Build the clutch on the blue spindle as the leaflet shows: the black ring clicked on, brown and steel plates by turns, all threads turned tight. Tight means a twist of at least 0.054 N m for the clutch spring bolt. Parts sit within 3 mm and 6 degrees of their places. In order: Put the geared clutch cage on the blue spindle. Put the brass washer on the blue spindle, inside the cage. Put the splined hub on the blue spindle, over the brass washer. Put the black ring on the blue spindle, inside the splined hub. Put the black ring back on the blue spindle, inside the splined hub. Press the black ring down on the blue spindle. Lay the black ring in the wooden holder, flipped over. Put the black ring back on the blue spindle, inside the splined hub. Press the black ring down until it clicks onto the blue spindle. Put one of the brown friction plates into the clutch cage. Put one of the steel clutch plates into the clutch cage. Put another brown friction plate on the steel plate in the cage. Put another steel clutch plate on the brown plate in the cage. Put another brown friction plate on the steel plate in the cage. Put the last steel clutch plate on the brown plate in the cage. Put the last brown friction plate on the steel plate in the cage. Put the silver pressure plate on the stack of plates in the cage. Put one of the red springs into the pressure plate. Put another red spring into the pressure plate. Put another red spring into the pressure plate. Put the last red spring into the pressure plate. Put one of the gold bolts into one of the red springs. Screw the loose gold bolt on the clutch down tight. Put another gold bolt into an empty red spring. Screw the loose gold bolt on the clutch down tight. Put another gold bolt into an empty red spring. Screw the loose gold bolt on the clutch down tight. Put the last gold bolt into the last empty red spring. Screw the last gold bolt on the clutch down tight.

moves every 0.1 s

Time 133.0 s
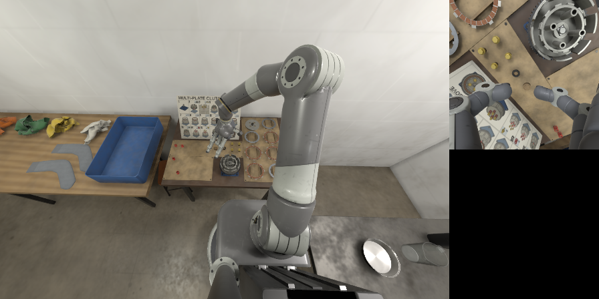C556 R506682388500600500437500422032t500470659i530623659m500525660r470625657e550545330

R497500511501499500500
R497500510500498500500i500503497
R498499509
R498500508500499500500
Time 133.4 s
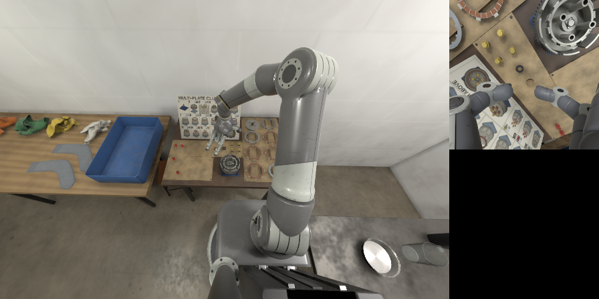C556 R505682392500600499439500421031t500471658i530623659m500526660r470625657e550547333

R498504507501499500500
R498511506
R499522506500499500500
R499534505
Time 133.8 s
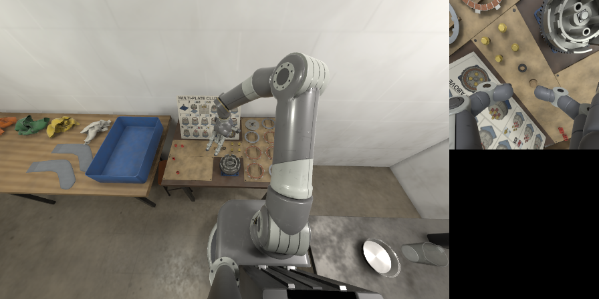C556 R504689395500600500440500420031t500471658i530622659m500526660r470625657e549551337

R499541503
R499541502
R500534501
R500522500
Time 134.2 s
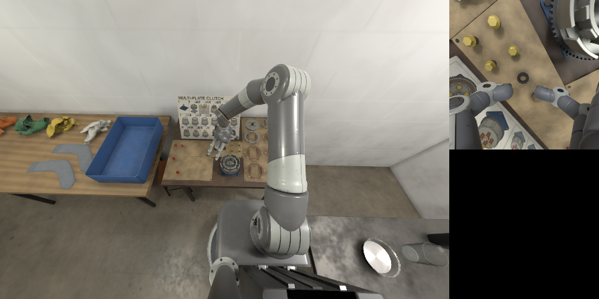C556 R504705395500600499440500420031t500471658i530622659m500526660r470625657e546562345

R501511500
hold
hold
hold
hold
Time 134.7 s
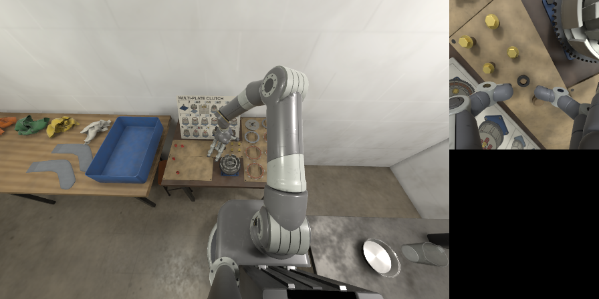C556 R504707396500600500440500420031t500471658i530622659m500526660r470625657e546564346

R500506500
R500512500
R500515500
R500514500
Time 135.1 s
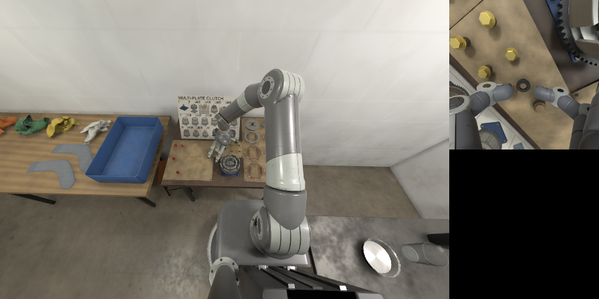C556 R504712396500600500440500420031t500471658i530622659m500526660r470625657e545566348

R500509499
R500504499
R500502500
hold
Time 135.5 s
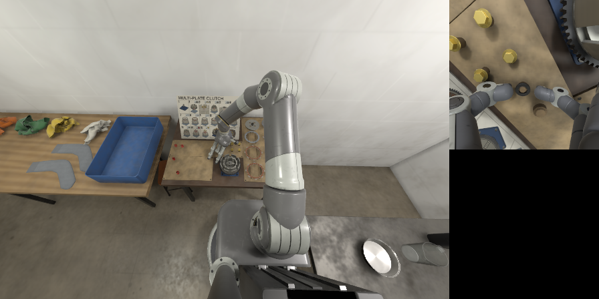C556 R504714396500600500440500420031t500471658i530622659m500526660r470625657e544568349

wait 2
Rt500504500i500502498m500496500
Rt500505500m500495500
hold
Rt500504500i500503497m500495500
